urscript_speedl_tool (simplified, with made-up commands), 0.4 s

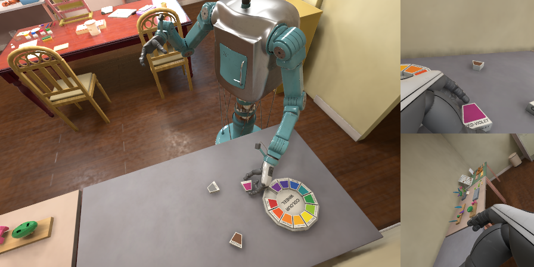R -272 460 825, 29 14 -95, -94 20 -26, 96, tips 15 -12 123, 21 106 124, 4 106 125. L 124 843 336, -72 68 -11, -15 0 99, 36, tips 15 -11 124, 15 -82 126, 6 -43 74. Base. Camera 867, -9 79 61, 99 11 0

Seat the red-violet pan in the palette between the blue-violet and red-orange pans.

right: speedl(in_tool([0.000, 0.000, 0.000, 0.00, 0.00, 0.00]), a=5)
right: rq_move(0)
right: set_thumb([0.000, 0.000, 0.000])
right: set_index([0.000, 0.000, 0.000])
right: set_middle([0.000, 0.000, 0.000])
left: speedl(in_tool([-0.002, -0.002, 0.004, 0.00, 0.00, 0.00]), a=5)
left: rq_move(226)
left: set_thumb([0.000, -0.006, 0.000])
left: set_index([0.000, 0.017, 0.000])
left: set_middle([0.000, 0.000, 0.000])
set_base([0.000, 0.000, 0.000])
